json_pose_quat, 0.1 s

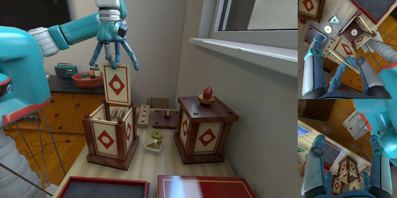R 245 -66 343, 0 0 -100, -9 100 0, 126, tips 0 -73 123, 72 0 123, 0 72 123, -72 0 123. L 423 223 323, 0 3 -100, 12 -99 -3, 0, tips 0 4 122, 76 0 122, 0 -6 122, -84 0 119. Base. Camera 685 -179 427, -30 85 -43, 94 34 2
{"right": {"position": [0.245, -0.066, 0.343], "rotation": [0.002, 0.046, -0.999, 0.000], "gripper": 0.126, "thumb": [0.000, -0.073, 0.123], "index": [0.072, 0.000, 0.123], "middle": [0.000, 0.072, 0.123], "ring": [-0.072, 0.000, 0.123]}, "left": {"position": [0.423, 0.223, 0.323], "rotation": [0.014, -0.998, -0.062, -0.002], "gripper": 0.000, "thumb": [0.000, 0.004, 0.122], "index": [0.076, 0.000, 0.122], "middle": [0.000, -0.006, 0.122], "ring": [-0.084, 0.000, 0.119]}, "base": [0.000, 0.000, 0.000]}

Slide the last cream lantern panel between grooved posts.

{"left": {"position": [0.422, 0.223, 0.319], "thumb": [0.000, -0.015, 0.108], "middle": [0.000, 0.023, 0.098], "ring": [-0.085, 0.000, 0.118]}}
